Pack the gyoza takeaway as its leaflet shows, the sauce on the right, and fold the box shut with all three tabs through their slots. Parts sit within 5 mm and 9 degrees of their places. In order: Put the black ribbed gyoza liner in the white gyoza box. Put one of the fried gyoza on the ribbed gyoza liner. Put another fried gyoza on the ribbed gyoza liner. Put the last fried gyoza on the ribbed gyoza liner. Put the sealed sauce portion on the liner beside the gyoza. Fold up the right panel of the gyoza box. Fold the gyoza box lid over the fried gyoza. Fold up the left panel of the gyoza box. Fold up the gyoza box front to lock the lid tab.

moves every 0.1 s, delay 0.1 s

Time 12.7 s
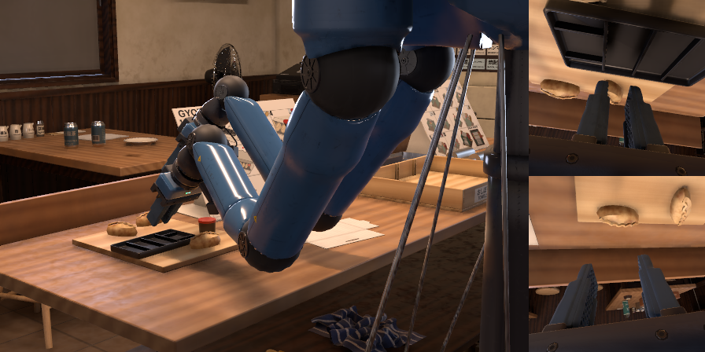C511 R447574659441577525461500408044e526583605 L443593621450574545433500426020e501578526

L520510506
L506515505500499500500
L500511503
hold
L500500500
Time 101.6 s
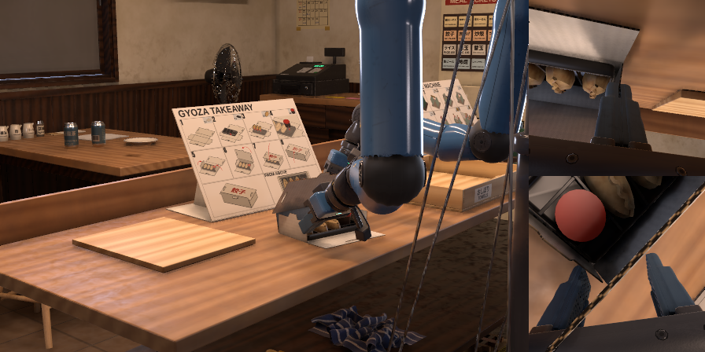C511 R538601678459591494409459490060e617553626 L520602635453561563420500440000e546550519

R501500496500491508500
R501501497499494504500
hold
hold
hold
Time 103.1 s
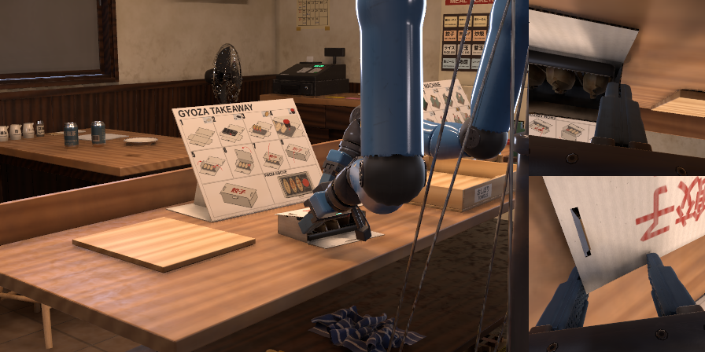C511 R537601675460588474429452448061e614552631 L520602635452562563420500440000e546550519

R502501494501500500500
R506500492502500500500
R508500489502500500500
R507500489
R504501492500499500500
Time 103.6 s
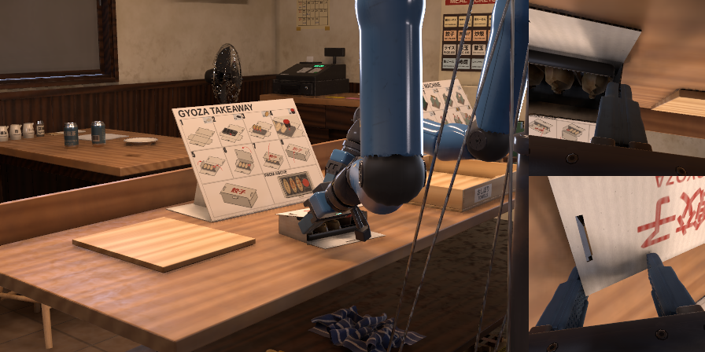C511 R539600672460589477429454447061e616553628 L520602634453561563420499440001e546550519

hold
hold
L500501503501499499513
hold
hold
hold
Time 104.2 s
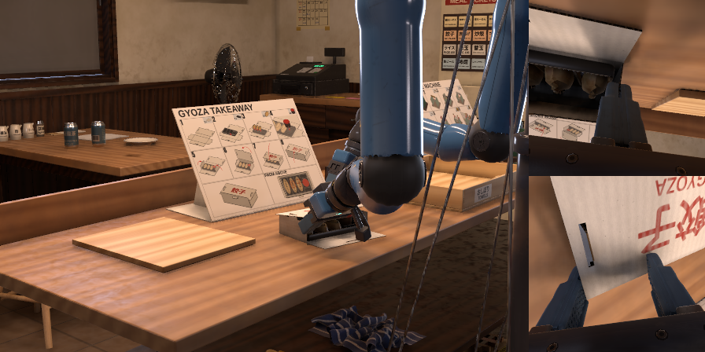C511 R540600672460589478429454446060e617553626 L520602634453561563420499441001e546550519

hold
hold
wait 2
L500500500499501500500
L502500496497505498500
L504500492495510497500
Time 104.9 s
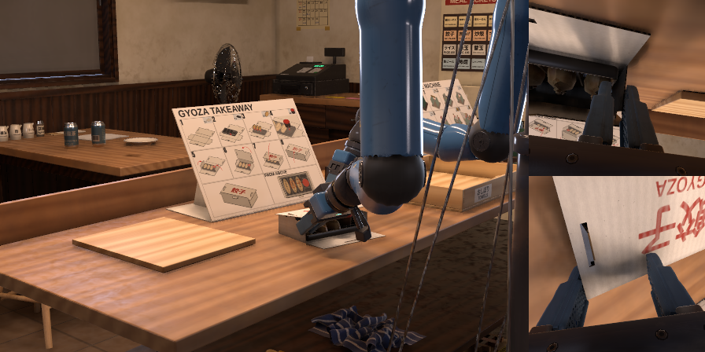C511 R540600671460589477429454446060e617553626 L520602635453561563420500440013e546550519

R500502499500501500500 L506500490494514497500
R501504499501501500500 L508500489493515496500
R501504499501501500500 L510500490492515494500
R500505500501501499500 L512501491492514493497
R500504501501501499500 L515502494492510489500
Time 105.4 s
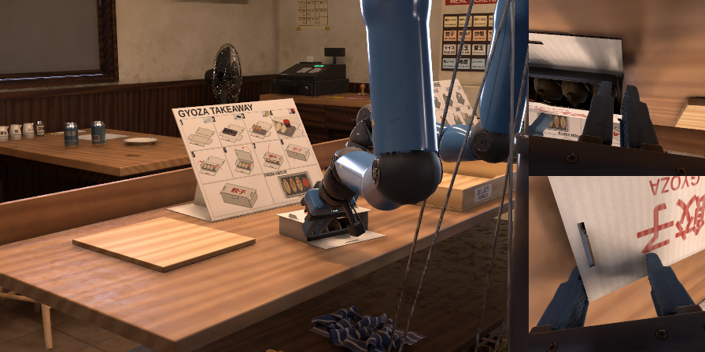C511 R540601671460589478429454446059e618553625 L524602630474572564408501462014e551548514

R500505501501502500500 L517502497492505485500
L518502500493501484496
R500504501501501499500 L518502500493500483500
L517502501493500483500
L517502501493499483500
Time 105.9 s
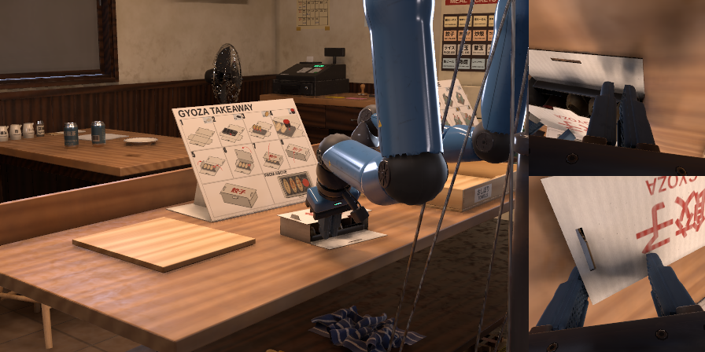C511 R540601671459589479429454447060e618553625 L533603628501583555407522469009e553550518

L517501500492499483500
L517501500492499483500
L517501500493499483503
L517501501493499483497
L517500500493499483500
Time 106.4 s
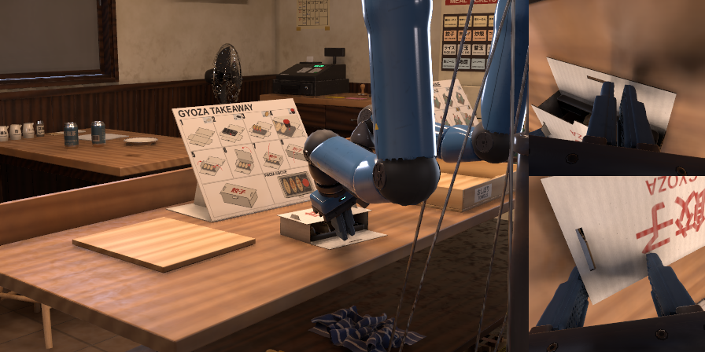C511 R540601671459589479429454447060e618553625 L543604628528585544419545463009e553552526

L517499501493499483491
L517500500493499483500
L515499501494499484500
L509500500496500491500
hold
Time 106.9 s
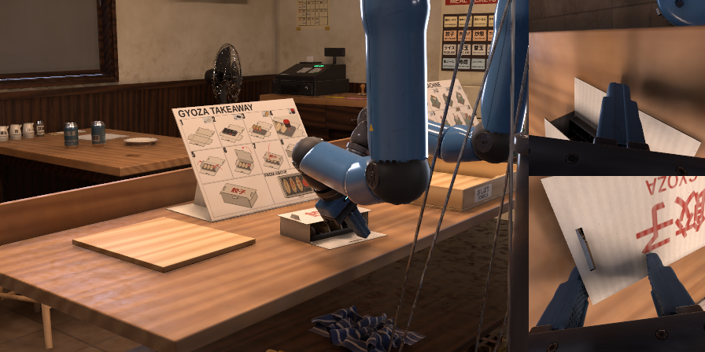C511 R540601671459589479429454447060e618553625 L553604628553577534437563454000e551553533

L500500500500500499500
hold
hold
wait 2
L500501501
hold
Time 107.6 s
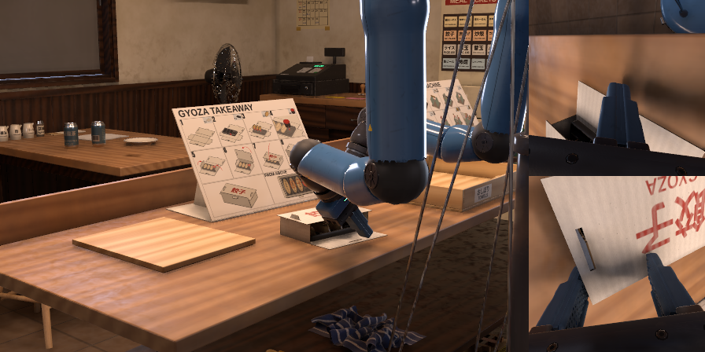C511 R540601671459589479429454447060e618553625 L553604628555576534439565454000e551553534

hold
hold
L500505503500498500500
L501511505500497500500
L500511506500497500500
L499508507500497500500
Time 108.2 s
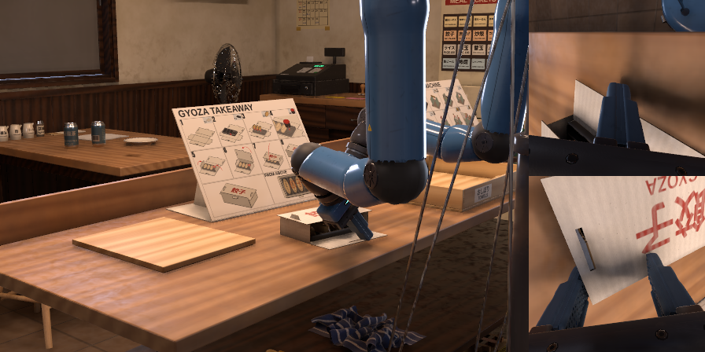C511 R540601671459589479429454447060e618553625 L554606629554576535440565452000e550553534

L498505506
L497502505
L496502506
L497501505
R501505501 L497498505500499501500
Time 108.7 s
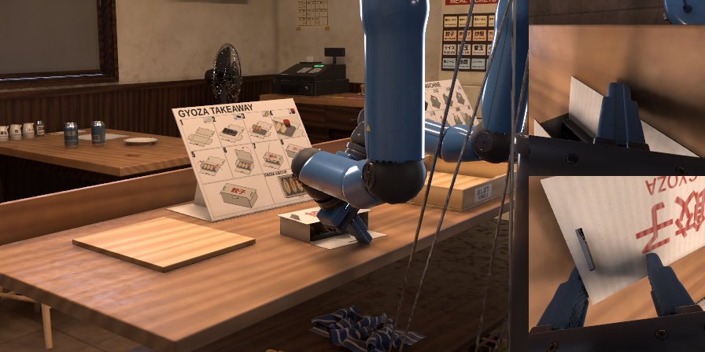C511 R540601671459589479429454447060e618553625 L553608630554576536442565451000e550553536

L497493505
L497488505
L496486506
L495485508
L493484509
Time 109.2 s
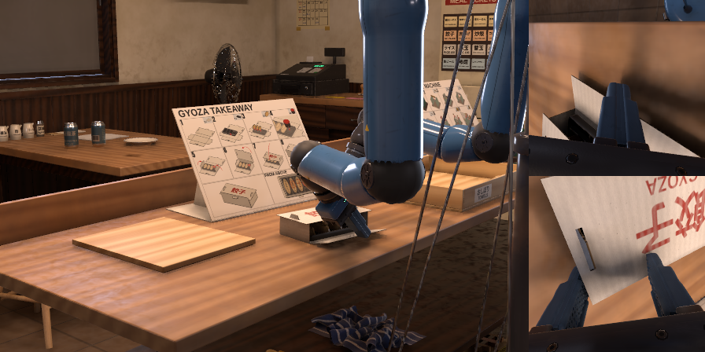C511 R540601671458589479429454447060e618553625 L552604631554577535442564450000e549553536

L491485512
L490486514
L488489516
L488493517
R502505498 L489496515
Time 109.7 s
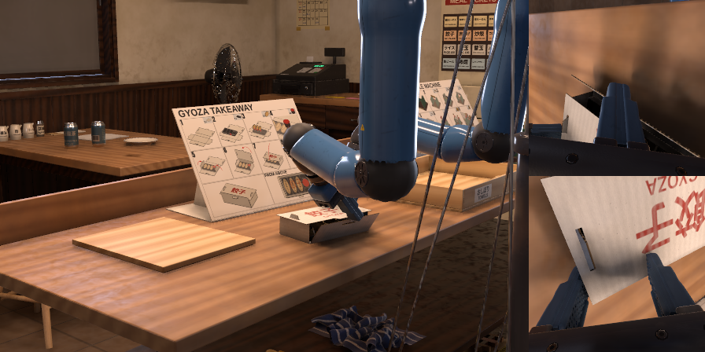C511 R540601671458589480428454447060e618553625 L548596637554576536441564451000e547554542

L491498513
L493500510
L494501508
hold
L497501504
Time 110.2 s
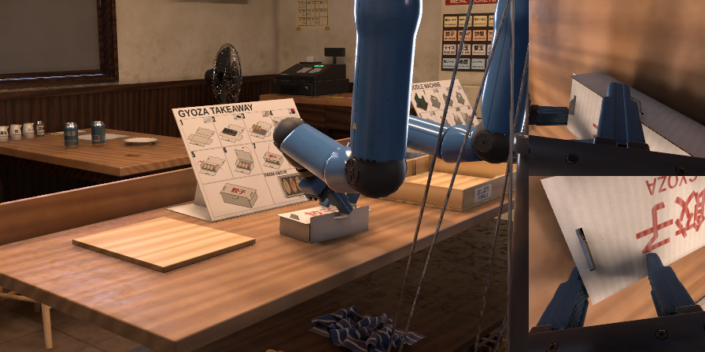C511 R540601671458588480428454447060e619553625 L544594642554576536442564451000e545554548

hold
hold
R504499500 L496495495501499502510
R508492502501499498500 L493490487502499505514
R514482508502499499500 L486490485503499510500
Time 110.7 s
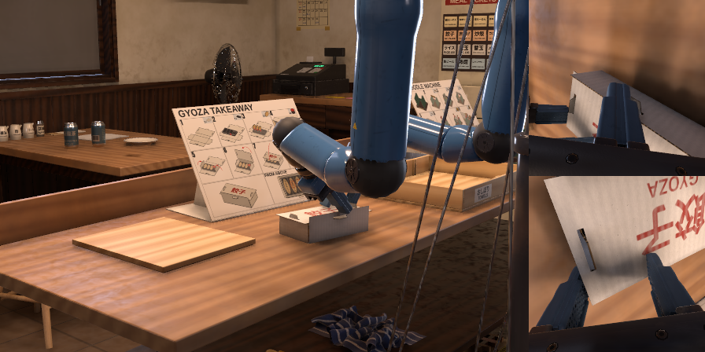C511 R541601671459589479428454447060e619553624 L544593642553577536441564451000e545554547

R521476510504500500505 L480492487504499515525
R523479507509499501500 L478493489504500517500
R521485503513498501508 L477494490505500517527
R518489500515499501500 L477495491505499517500
R516491498516499502511 L476495491504499518511
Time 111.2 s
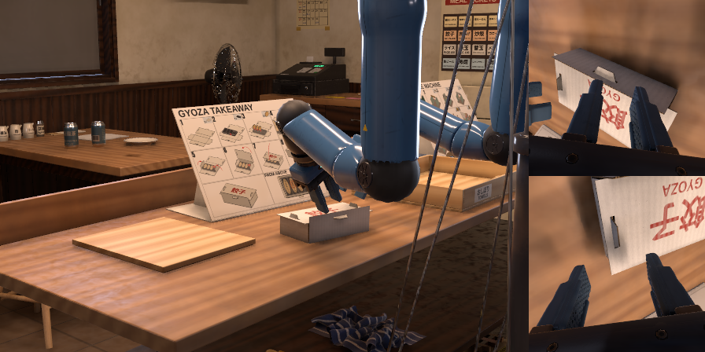C511 R551591675459590490430461440059e624554619 L533589635531585543426550454036e549554539

R515492497516498502500 L476494491504499518500
R515492498516498502504 L476494491505499517511
R516492498517499502500 L477494491505499517500
R516492497517499502503 L477493491505499518511
R515492497516498502500 L477492491505500518500
